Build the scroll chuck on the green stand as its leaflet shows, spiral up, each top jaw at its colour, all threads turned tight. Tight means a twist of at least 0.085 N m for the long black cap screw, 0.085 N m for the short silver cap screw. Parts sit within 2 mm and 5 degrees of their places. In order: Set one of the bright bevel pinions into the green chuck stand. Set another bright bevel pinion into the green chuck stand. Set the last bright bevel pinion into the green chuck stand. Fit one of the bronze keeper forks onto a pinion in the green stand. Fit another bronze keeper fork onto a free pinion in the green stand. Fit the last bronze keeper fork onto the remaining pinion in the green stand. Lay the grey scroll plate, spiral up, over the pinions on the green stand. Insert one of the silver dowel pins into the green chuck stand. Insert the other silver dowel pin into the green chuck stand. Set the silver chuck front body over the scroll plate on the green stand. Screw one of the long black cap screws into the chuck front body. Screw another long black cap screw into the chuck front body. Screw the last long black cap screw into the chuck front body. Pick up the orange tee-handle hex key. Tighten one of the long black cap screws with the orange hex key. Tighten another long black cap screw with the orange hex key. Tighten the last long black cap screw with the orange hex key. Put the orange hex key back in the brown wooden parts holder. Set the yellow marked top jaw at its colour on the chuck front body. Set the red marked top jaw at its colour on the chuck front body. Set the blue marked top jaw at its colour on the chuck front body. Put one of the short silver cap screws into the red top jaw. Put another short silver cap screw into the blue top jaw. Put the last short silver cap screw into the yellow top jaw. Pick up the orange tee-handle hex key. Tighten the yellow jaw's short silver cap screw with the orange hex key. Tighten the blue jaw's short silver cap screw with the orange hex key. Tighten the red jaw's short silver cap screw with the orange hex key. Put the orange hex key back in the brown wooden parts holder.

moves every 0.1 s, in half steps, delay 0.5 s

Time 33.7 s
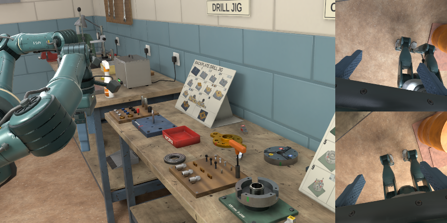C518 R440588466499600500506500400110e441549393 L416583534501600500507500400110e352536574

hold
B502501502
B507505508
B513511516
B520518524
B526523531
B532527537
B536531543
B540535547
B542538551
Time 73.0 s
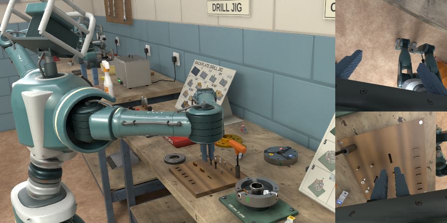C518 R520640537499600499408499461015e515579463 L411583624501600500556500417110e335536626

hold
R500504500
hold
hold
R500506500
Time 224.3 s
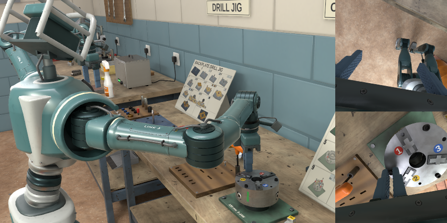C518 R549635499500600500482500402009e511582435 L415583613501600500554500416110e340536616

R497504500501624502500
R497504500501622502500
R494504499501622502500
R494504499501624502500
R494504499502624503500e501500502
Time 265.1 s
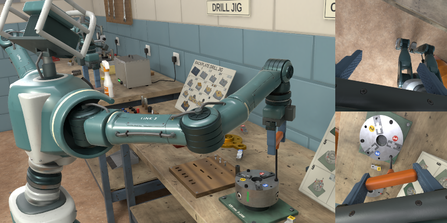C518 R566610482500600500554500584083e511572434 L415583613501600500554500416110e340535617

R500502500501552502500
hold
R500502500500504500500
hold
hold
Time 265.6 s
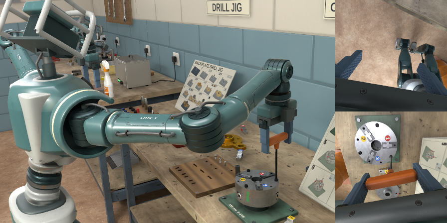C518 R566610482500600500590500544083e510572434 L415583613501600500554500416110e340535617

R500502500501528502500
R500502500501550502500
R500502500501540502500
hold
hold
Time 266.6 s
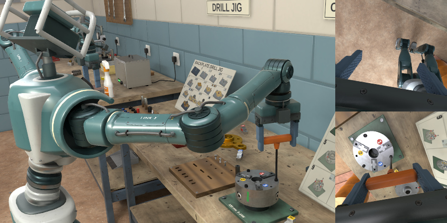C518 R566610482500600500599500513083e510572434 L415583613501600500554500416110e340535617

R500492500500484500500
R498480501500488500500
R492466499500478500500
R485462496500458500500
R477472495500432500500
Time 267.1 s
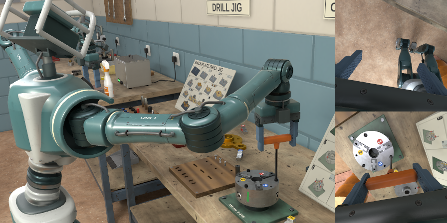C518 R566610482500600500598500519083e510572434 L415583613501600500554500416110e340535617

R471486494497412500500
R467496491497402500500
R466498490500398500500
R464496491500398500500
R465496493499398498500
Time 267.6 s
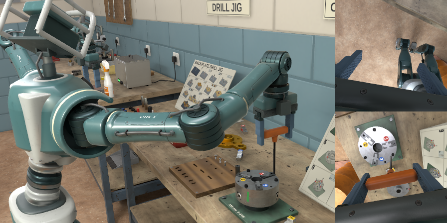C518 R563603481500600500588500548083e510570433 L415583613501600500554500416110e340535617

R465496493499396498500e483496476
R467496491498398501500
R467494491498398501500
R467496491500400500500
R470498492500408500500
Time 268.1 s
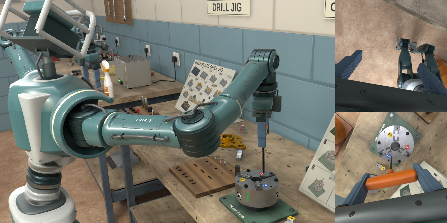C518 R554602479501600500516500599083e506571427 L415583613501600500554500416110e340535617

R473502492500420500500
R480518497500442500500
R489534498500464500500
R496534498500482500500
R499524498
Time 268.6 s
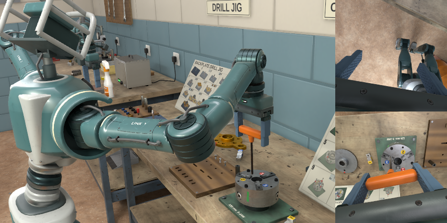C518 R546601477500600500434500575083e502572421 L415583613501600500554500416110e340536616

R500510500
hold
hold
R500504500
R500508500
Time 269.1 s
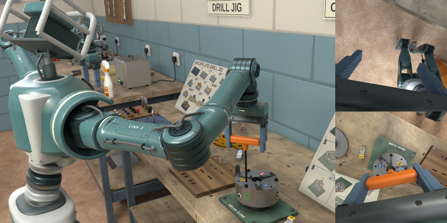C518 R543607476500600500414500551083e500574418 L415583613501600500554500416110e340536616

R500512500
R500512500
hold
R500502500
hold
hold
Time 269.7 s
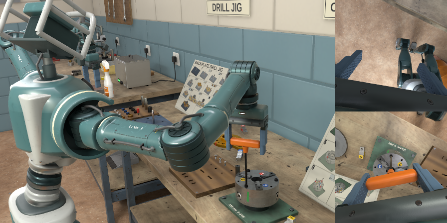C518 R543609476500600500414500551083e500574418 L415583613501600500554500416110e340536616

R500502500500546500500
R500502500501592502500
R500502500501616502500
R500502500501618502500e500496500
R500502500501616502500
R500502500501616502500
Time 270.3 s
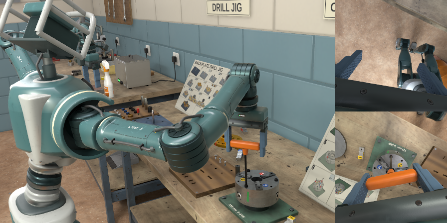C518 R542610476500600500420500560083e500575418 L415583613501600500554500416110e340536616

R500502500501616502500
R500502500501618502500
R500502500501616502500
R500502500501616502500e498494501
R500502500501618502500
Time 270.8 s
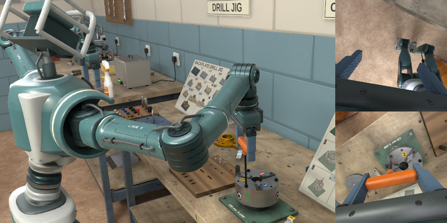C518 R542610476501600500511499599083e500574418 L415583613501600500554500416110e340535617

R500502500501610502500
R500502500501572502500
R500502500501530502500
hold
hold
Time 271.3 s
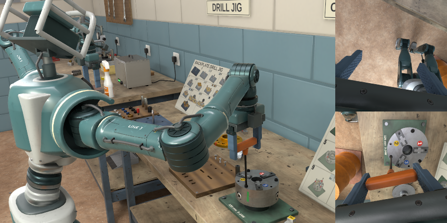C518 R543610476501600500591499541083e500574418 L415583613501600500554500416110e340536617

R500502500500490500500
R500500500500482500500
R500490500500484500500
R498478501500488500500
R499466508500474500500
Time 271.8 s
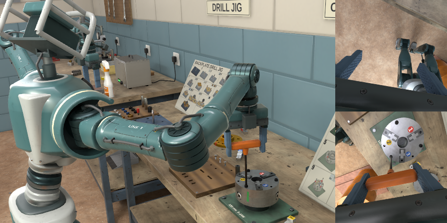C518 R543610476501600500599499511083e500574418 L415583613501600500554500416110e340536617

R500464517500454500500
R502476528498426501500
R504490534497406500500e517488524
R503500539499394498500
R503500539500392497500
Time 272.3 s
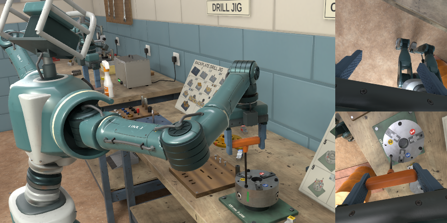C518 R542606477500600500597500526083e500573419 L415583613501600500554500416110e340536617

R502500538500392500500
R504500537499392498500
R503500539499392498500
R503500539499390498500
R503500539500390500500
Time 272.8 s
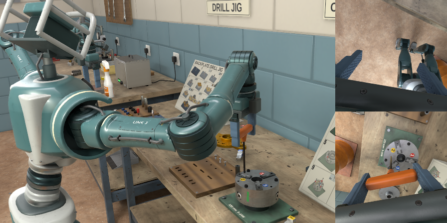C518 R543603486500600500547500588083e505571425 L415583613501600500554500416110e340536616

R502500538500390500500e513496525
R502502538502392499500e514490530
R503502539500392497500
R503504539499390498500
R503506539499390498500
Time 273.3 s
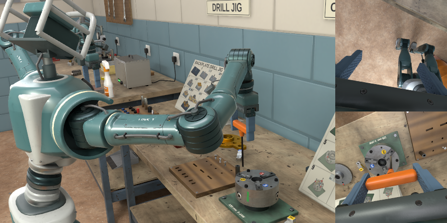C518 R544603496500600500453500588083e510571433 L415583613501600500554500416110e340536616

R502510538500390500500
R502510538500392500500
R503510539500392500500
R503510539499392498500
R502510538499390498500e510496535
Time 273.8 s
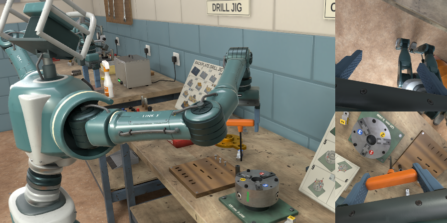C518 R545604506500600500401500511083e513571441 L415583613501600500554500416110e340536616

R502512538499390498500
R502512538500392500500
R504512537500394500500
R504510534500400500500
R503512532499412498500
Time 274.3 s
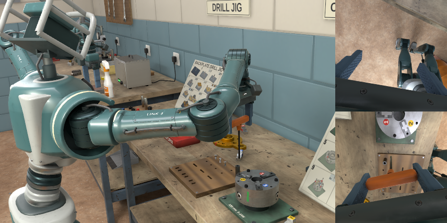C518 R545607516499600500435500424083e516571450 L415583613501600500554500416110e340536616

R502526523499436498500
R502538513499460498500
R501536504500482500500
R500524503500494500500
R500512500
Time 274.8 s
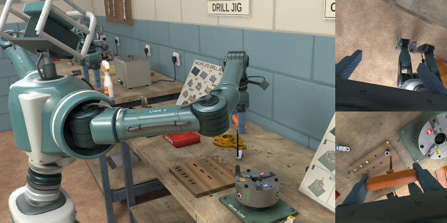C518 R546610525499600499520500402083e518572458 L415583613501600500554500416110e340536617

hold
hold
hold
R500506500
R500512500
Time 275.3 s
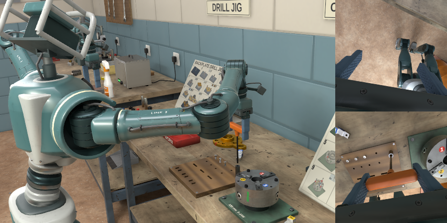C518 R546617527500600499538499407083e518575459 L415583613501600500554500416110e340536617

R499514498
R502512499
R500508500
R500504500
hold
hold
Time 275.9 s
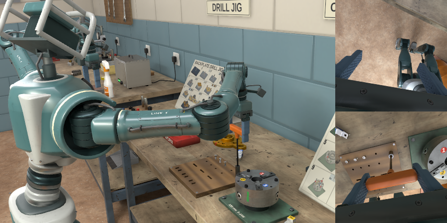C518 R546619527500600499538499407083e518576459 L415583613501600500554500416110e340536617

R500506500
R500516500
R500530500
R500540500
R500544500
R500540500
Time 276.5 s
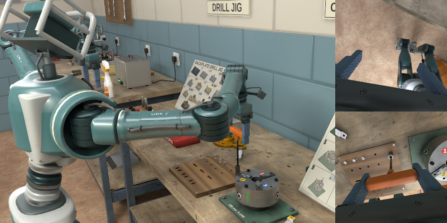C518 R546621526500600499538499407083e518577459 L415583613501600500554500416110e340536617

R500528500
R500516500
R500508500
hold
hold
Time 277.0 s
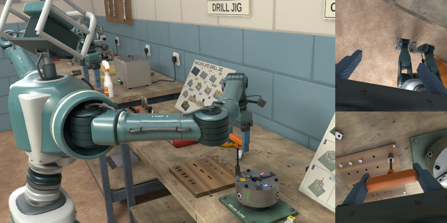C518 R546629526500600499538499407083e518581458 L415583613501600500554500416110e340536617

hold
R500498500501500502517
hold
hold
hold
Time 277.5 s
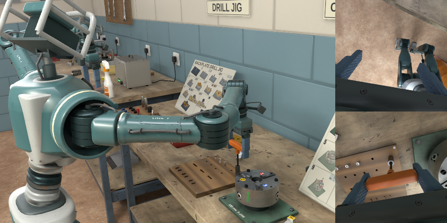C518 R546633526500600499538499407083e518582458 L415583613501600500554500416110e340536617

hold
hold
hold
hold
R500490500
R500478500
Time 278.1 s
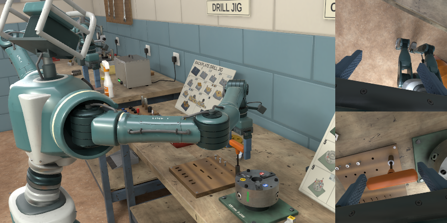C518 R546633526499600499538500407100e518582458 L415583613501600500554500416110e340536617

R500460500
R500450500
R500454500
R498468501
R498484501
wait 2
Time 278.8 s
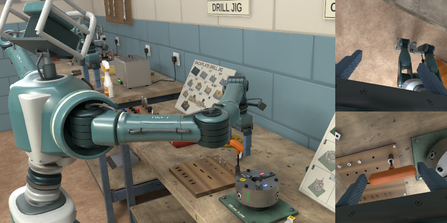C518 R546627526499600500538500407100e518579458 L415583613501600500554500416110e340536617

hold
hold
hold
R500502500
hold
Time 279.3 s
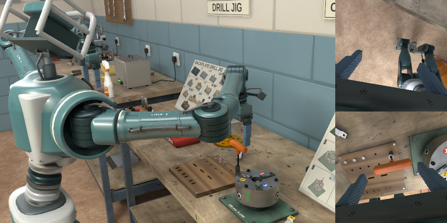C518 R546621527499600499538500407100e518577459 L415583613501600500554500416110e340536617

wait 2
R502490499500500500464
R503480493500504500500
R509478471500514500500
R514484444500528500500
R523496415500544500500e487492436
R529508399500554500500
R532516389500560500500
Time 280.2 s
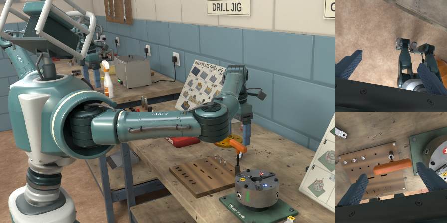C518 R547619526499600500537500407087e518577459 L415583613501600500554500416110e340536617

R532518386500560500500
R532524386500560500500
R532530389500558500500
R531534392500558500500
R531536392500558500500
